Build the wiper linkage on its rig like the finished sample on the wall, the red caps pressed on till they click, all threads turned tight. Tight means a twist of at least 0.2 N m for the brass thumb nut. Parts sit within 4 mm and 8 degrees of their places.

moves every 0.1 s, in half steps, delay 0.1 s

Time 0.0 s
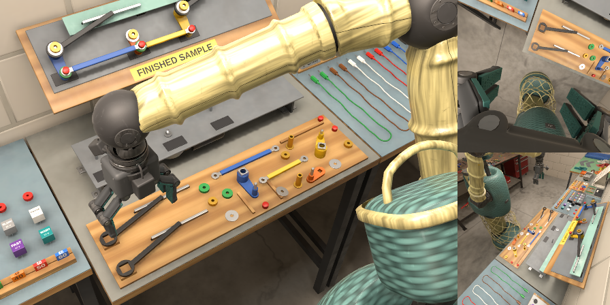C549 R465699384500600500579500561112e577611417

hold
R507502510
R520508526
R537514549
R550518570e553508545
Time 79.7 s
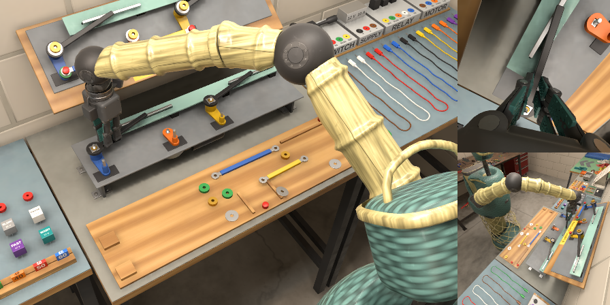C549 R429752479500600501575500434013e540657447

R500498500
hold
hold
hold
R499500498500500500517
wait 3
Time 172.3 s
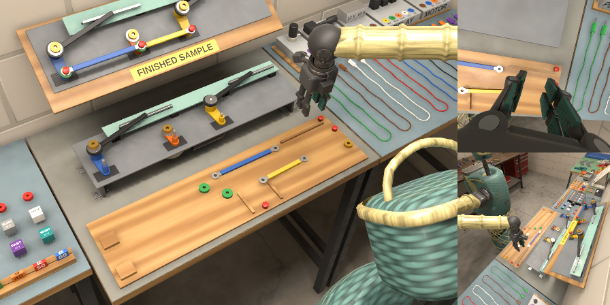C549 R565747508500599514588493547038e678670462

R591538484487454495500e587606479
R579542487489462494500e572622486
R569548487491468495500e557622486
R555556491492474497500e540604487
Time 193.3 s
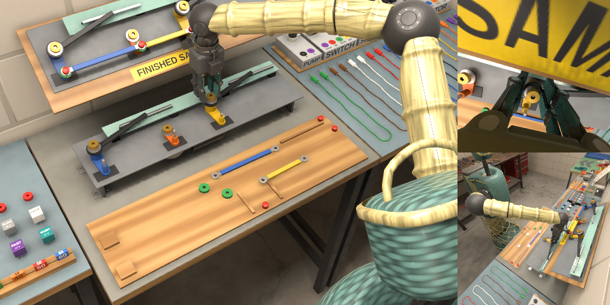C549 R491749521500600500584500555033e599660476

R523498457
R523498477e529496500
R521496497e524506505
R504498520
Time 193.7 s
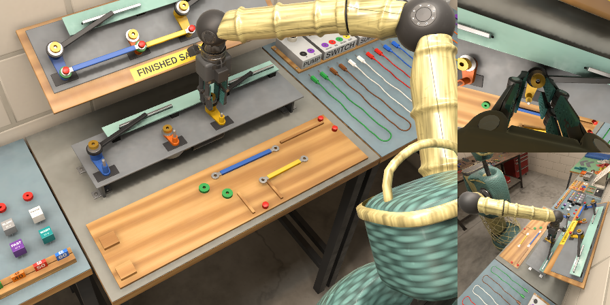C549 R496749514500600501584500555032e605657475

R488502532498494501500
R480502524500462500500
R484500509502434499500e490526513
R494500501502450499500
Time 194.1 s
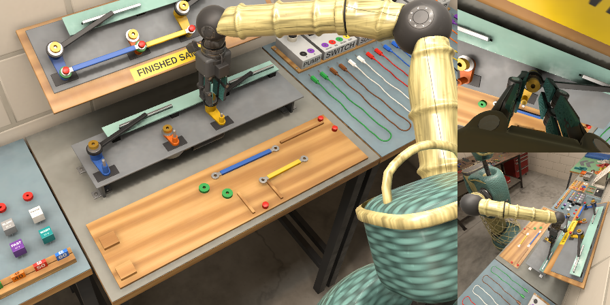C549 R494748518500600500576500564032e604660476

R497500497500480500500
hold
hold
hold
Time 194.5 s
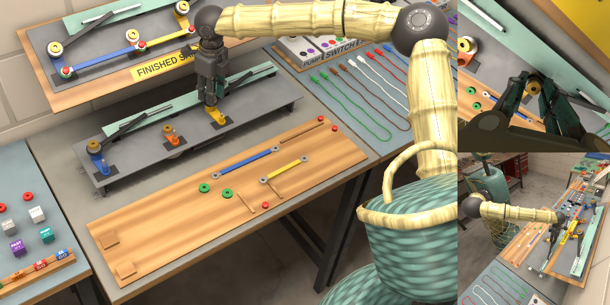C549 R494749518500600500560500580032e604663477

R500498500
hold
hold
R499500498500500500469
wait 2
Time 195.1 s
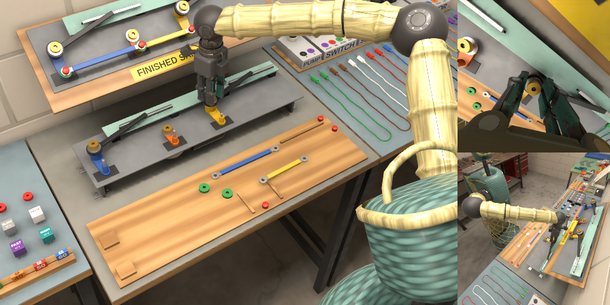C549 R494748518500600500560500580029e604663477

hold
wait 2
R499498498500502500500
R499498498500510500500
R499498498500520500500
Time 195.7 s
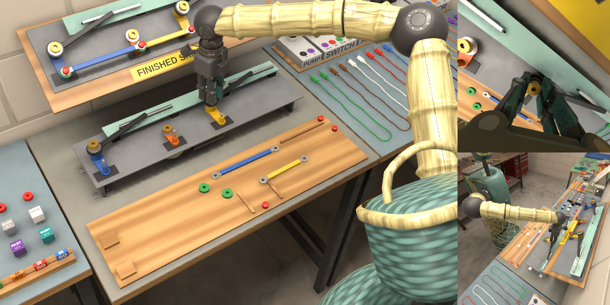C549 R494749518500600500561500580023e604663477

R499498498500526500500
R499498498500526500500
R499498498500526500500
R499498498500524500500e499496498
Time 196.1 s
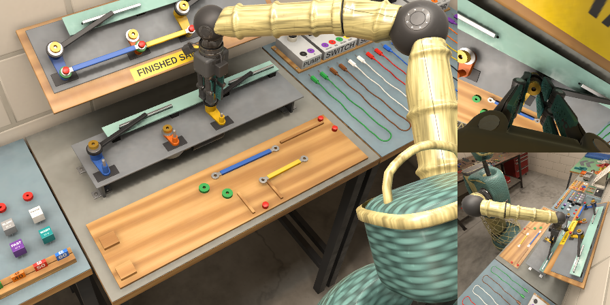C549 R494749518500600500573500569022e603661476

R499498498500516500500
hold
hold
R499498498500510500500
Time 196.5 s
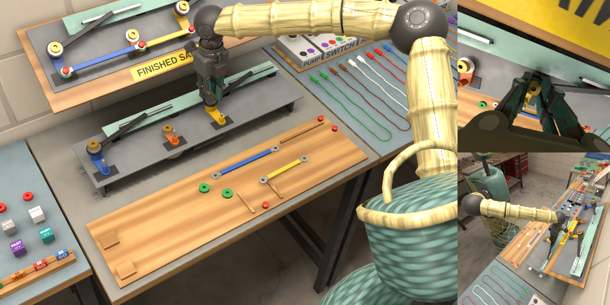C549 R494749518500600500580500560021e602660476

R499498498500518500500
R499498498500520500500
R499498498500520500500
hold
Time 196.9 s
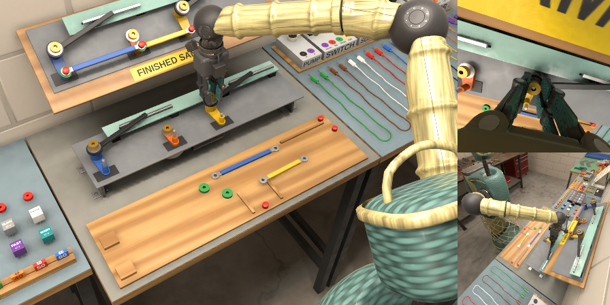C549 R494749518500600500585500552021e602659475

hold
hold
R499498498501512502500
R499498498501520502500
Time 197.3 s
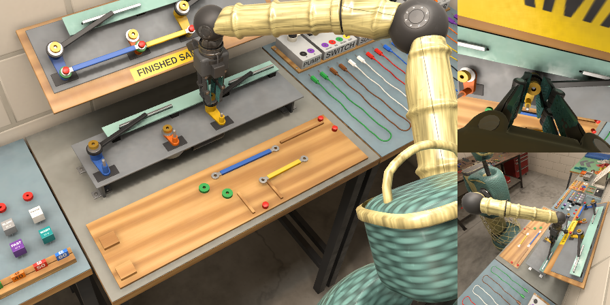C549 R494749518500600500588500548021e602659475

R499498498500516500500
hold
hold
R499498498500502500513
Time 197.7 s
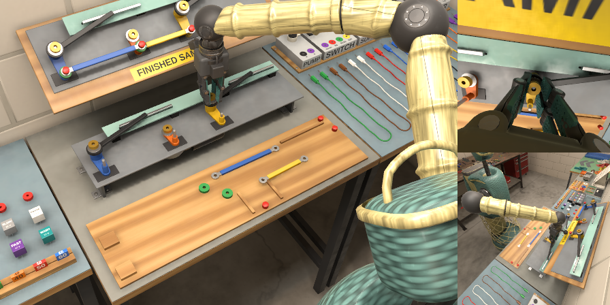C549 R494749518500600500592500540021e601658474

hold
hold
hold
R500500500
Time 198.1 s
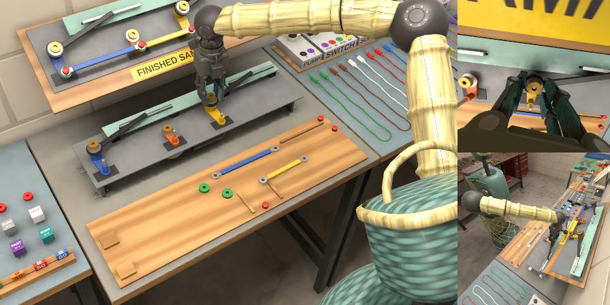C549 R494748518500600500592500539035e601658474

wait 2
R499482498e504500500
R503468497500498500496
R518466486500492500500
R535474471500482500500
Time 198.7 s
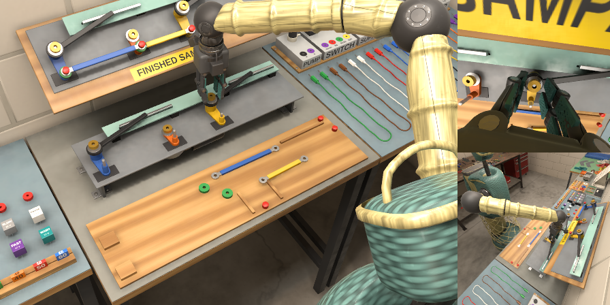C549 R494745518500600500592500540031e602657474

R555486456501464502500e574490498
R572496446501448502500e595502502
R579502441500436500500e602512503
R579504437500426500500e604518502
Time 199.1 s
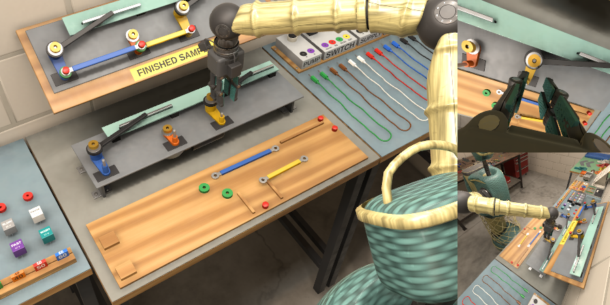C549 R505742509498600501579501561031e617655473

R576508436499422503500e600526504
R574512441499422503500e596534504
R573520443498420501500e589542502
R570524445500420500500e583546500
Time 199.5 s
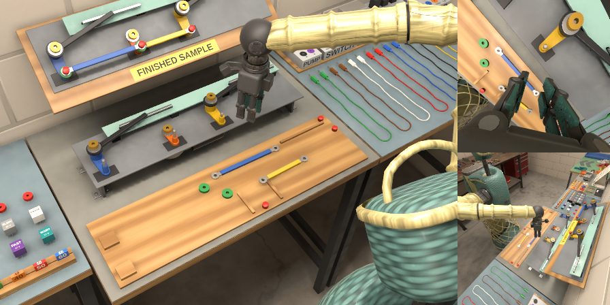C549 R522743496496600500534501594031e639660473

R568530446500424500500e579548500
R564536448498428501500e572548499
R554546454498438501500e559546500
R545554463500446500500e545544502
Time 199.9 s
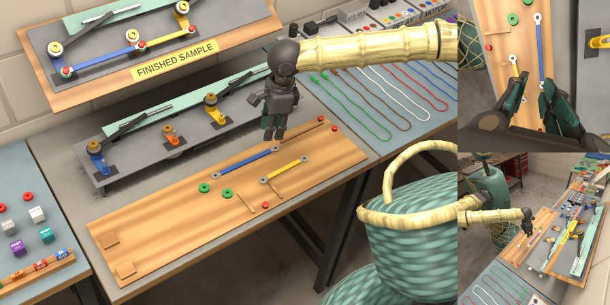C549 R536750484495600498477501597031e657670473

R534560472500454500500e533542505
R522562481500464500500
R511556491500478500500
R503542497498490501500
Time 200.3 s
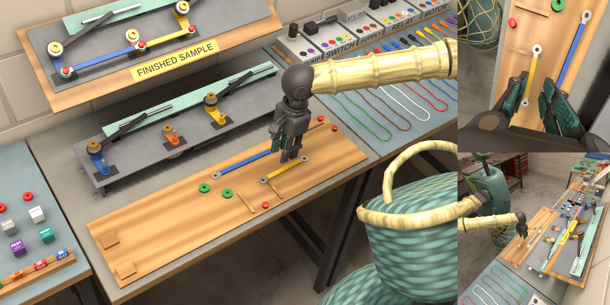C549 R544762478496600497445500584031e664679474

R501522497500496500500
hold
R499498498500500500500
hold
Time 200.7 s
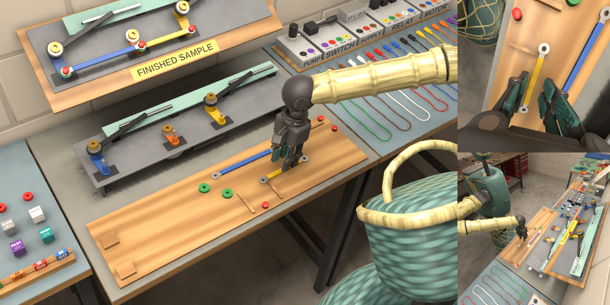C549 R545768478496600497441500581031e664681474

hold
hold
hold
R502518499501502502500
R503534501499502503500
